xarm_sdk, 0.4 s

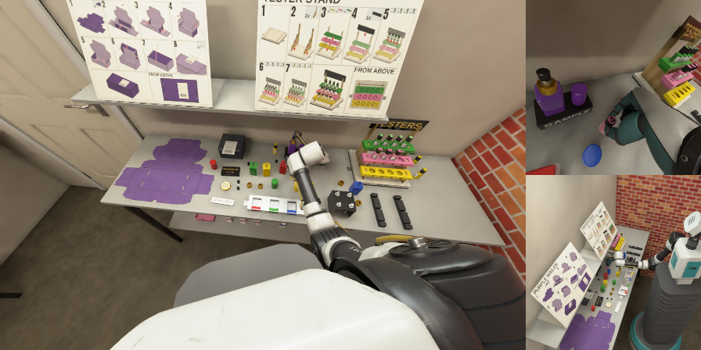R 519 -368 60, 24 9 -97, 34 -94 0, 6, tips 15 31 124, 16 60 125, 6 44 72, -10 40 64, -21 39 58. Base. Head -14 55. Camera 62 -21 711, 55 -14 -82, -24 -97 0
arm.set_servo_cartesian([519.2, -368.4, 60.3, 179.9, -14.9, 20.1])
arm.set_gripper_position(52)
arm.move_thumb(14.9, 31.0, 124.2)
arm.move_index(15.9, 60.2, 125.5)
arm.move_middle(6.2, 43.7, 72.4)
arm.move_ring(-9.9, 40.5, 64.1)
arm.move_little(-21.3, 39.0, 58.0)
base.move(0.0, 0.0, 0.0)
head.move(-14.0, 55.1)

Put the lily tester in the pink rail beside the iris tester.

arm.set_servo_cartesian([505.1, -392.9, 99.7, 177.5, -13.4, 20.1])
arm.set_gripper_position(0)
arm.move_thumb(15.9, 40.6, 121.4)
arm.move_index(17.3, 52.0, 122.5)
arm.move_middle(6.3, 43.7, 68.5)
arm.move_ring(-9.9, 40.4, 59.8)
arm.move_little(-20.1, 40.0, 54.5)
base.move(0.1, 0.1, 0.0)
